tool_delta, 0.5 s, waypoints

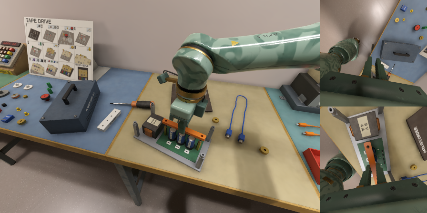R 69 324 257, 0 100 0, 50 0 87, 15. L -361 130 235, 0 100 0, 0 0 100, 12. Base. Head 0 43. Camera 1254, 0 68 73, 100 0 0

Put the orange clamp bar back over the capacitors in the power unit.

R500500507500501500486 L500500499500499501500 B500500500
